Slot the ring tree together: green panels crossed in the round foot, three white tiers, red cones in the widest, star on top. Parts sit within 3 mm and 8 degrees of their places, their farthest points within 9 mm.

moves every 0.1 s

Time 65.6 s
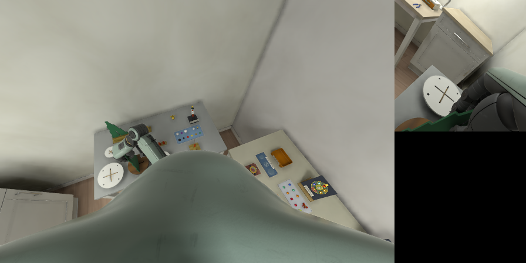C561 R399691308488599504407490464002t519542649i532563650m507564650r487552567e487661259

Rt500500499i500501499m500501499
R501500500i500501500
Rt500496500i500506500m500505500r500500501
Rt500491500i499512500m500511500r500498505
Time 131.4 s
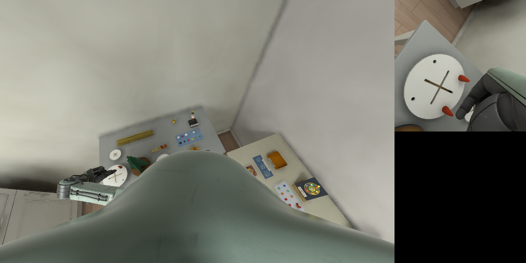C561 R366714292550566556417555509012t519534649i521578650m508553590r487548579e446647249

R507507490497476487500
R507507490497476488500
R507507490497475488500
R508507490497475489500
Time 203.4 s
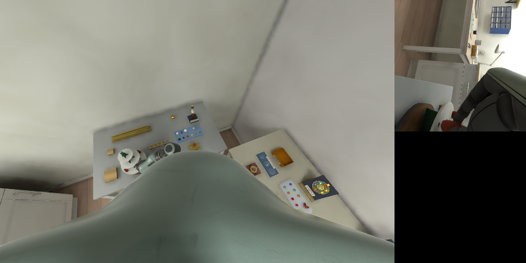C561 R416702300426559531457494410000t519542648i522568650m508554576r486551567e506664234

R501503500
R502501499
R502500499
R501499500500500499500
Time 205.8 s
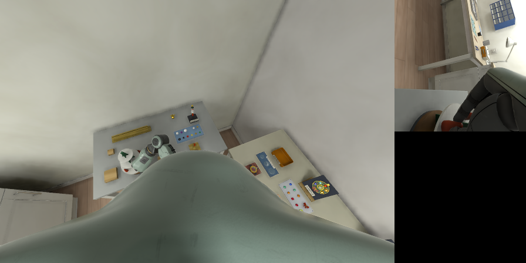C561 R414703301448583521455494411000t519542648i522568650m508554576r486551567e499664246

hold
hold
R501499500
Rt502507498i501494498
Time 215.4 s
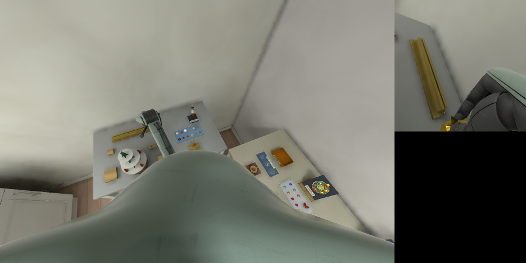C561 R421687361509598518415498552000t519548648i522568650m508554576r486551567e486659269

R475476459498481500500
R475477459499481501500
R475477459499481501500
R475476459499482500500
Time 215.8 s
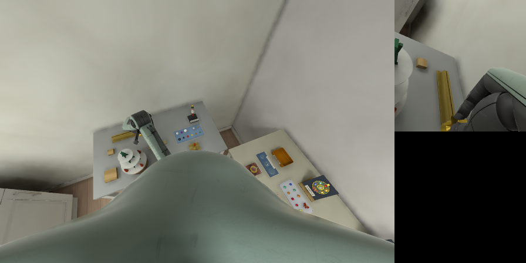C561 R410677342503598520403498526000t519548648i522568650m508554576r486551567e484659266

R476476459499482500500
R478476460498481501500
R484474462498481501500
R490473464499481501500
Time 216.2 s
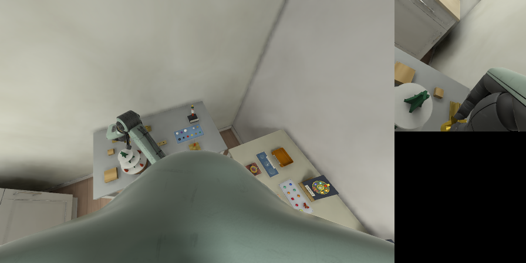C561 R401666325497598519400498498000t519548648i522568650m508554576r486551567e480658267

R495474466499482501500
R498477470499484500500
R499485476499487500500
R500495483499491500500
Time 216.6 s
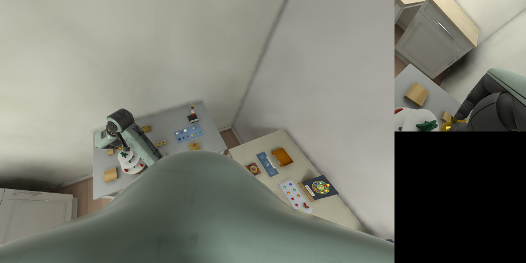C561 R399656311492598518404497474000t519548648i522568650m508554576r486551567e477657268

R500506491499495500500
R500511497499498500500
R500508499499499500500
R500503500
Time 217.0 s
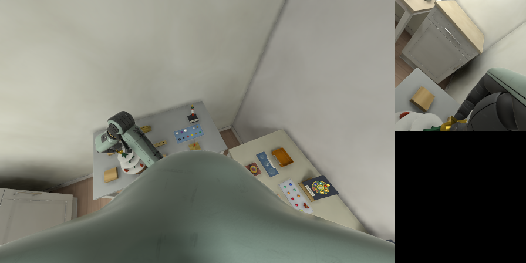C561 R399659309491598517405497469000t519548648i522568650m508554576r486551567e478658266

hold
hold
R501504500499501503500
R502507500498502505500
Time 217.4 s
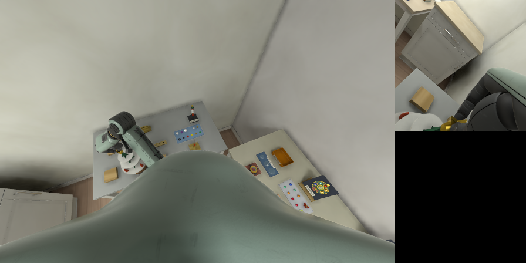C561 R399660309489598516405495469000t519548648i522568650m508554576r486551567e479658265

R502508500499502504500
R500508499
R499509499
R499508500
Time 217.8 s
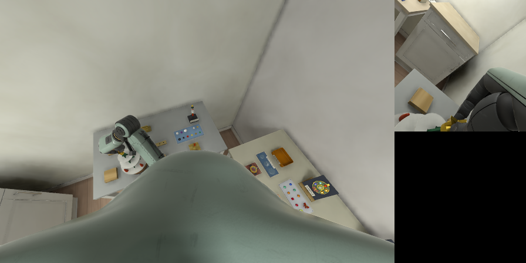C561 R399664308486598515405491471000t519548648i522568650m508554576r486551567e482660262

R500505500
Rt503514495r500501500
hold
hold
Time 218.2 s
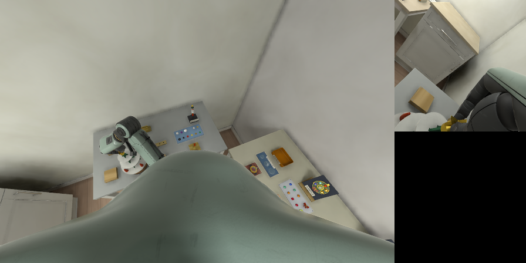C561 R399665308486598516405491471000t519548648i522568650m508554576r486552567e483660262

Rt503511497i502489497
Rt501504499i501496499
Rt500499500i500501500
hold
Rt500499500
Ri500501500
Rt500497500i499503500
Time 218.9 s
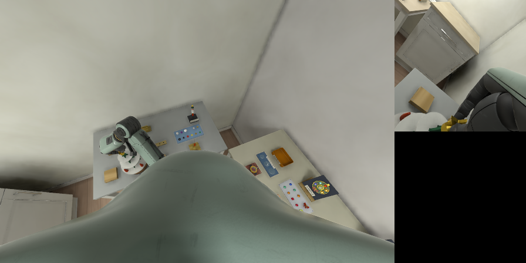C561 R399665308486598516405491471000t519546648i522569650m508554576r486552567e483660262

Rt500491500i498507500m500499503r500498503
Rt500490500i499508500m500499505r500499506
Ri499504500m500499509r500499506
Ri500501500m500499508r500499507
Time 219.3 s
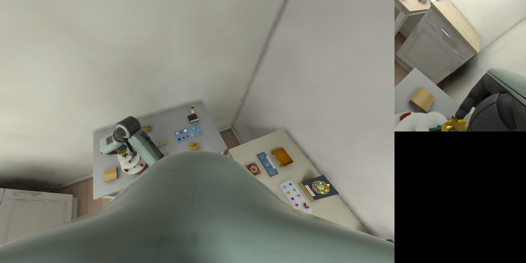C561 R399665308486598516405491471009t519537648i521577650m508552581r486550573e483660262

Rm500501505r500499506
R500499500m500500503r500499505
R500493500m500500503
R500485500m500500503
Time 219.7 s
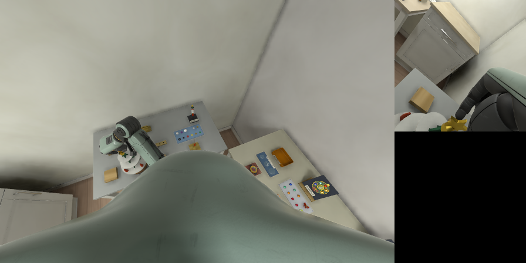C561 R399665308486598515405491471010t519536648i521577650m508552587r486549579e483660262

R501477498
R503473494
R507478483
R511485472
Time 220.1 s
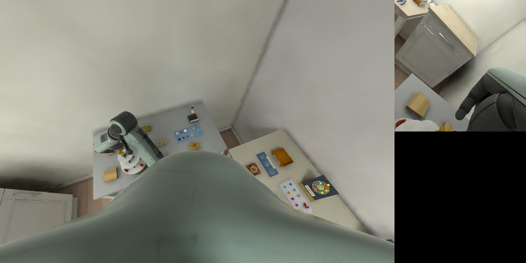C561 R401654305486598516405491471010t519536648i521577650m508553589r486549580e480659264

R514489463
R515490459
R514492462
R512493468
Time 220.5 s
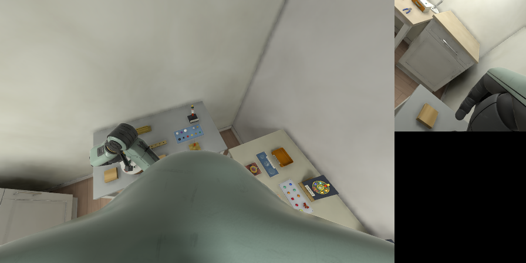C561 R407649288486598516405491471010t519536648i521577650m508553589r486549580e484661257

R509495476
R506497484
R503499492
hold
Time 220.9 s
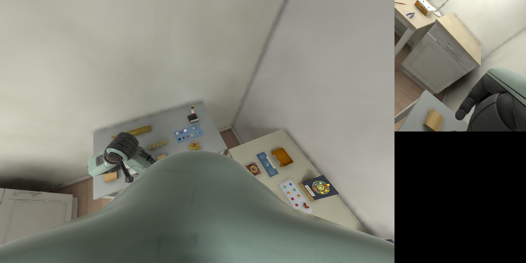C561 R410648281486598516405491471010t519536648i521577650m508553589r486549580e486662253

hold
hold
hold
hold
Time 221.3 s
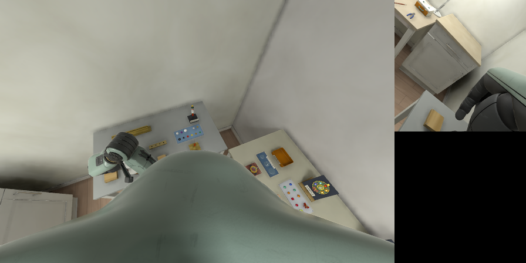C561 R410648280486598516405491471010t519536648i521577650m508553589r486549580e486662253

hold
hold
hold
hold
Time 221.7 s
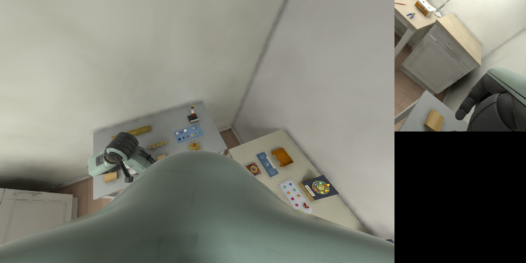C561 R410648280486598516405491471010t519536648i521577650m508553589r486549580e486662253

hold
hold
hold
hold
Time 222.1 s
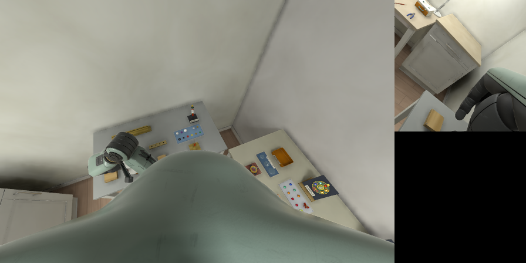C561 R410648280486598516405491471010t519536648i521577650m508553589r486549580e486662253

done
